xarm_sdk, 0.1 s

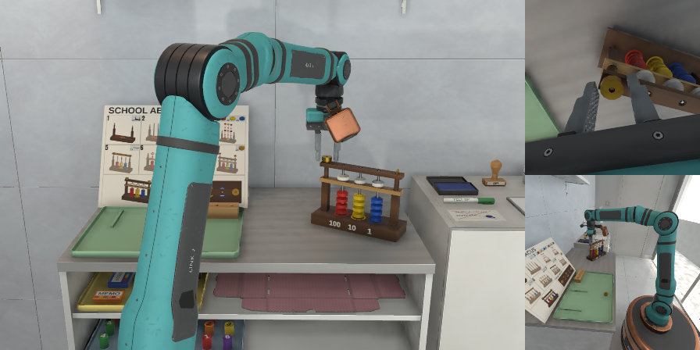R 767 -168 180, 0 0 -100, 26 -97 0, 34. Camera -658 -412 599, 91 27 -31, 28 -96 0
arm.set_servo_cartesian([767.1, -168.3, 180.0, -179.9, 0.0, 15.1])
arm.set_gripper_position(265)

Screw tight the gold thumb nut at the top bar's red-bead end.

arm.set_servo_cartesian([767.6, -168.1, 180.6, -179.9, 0.0, 48.1])
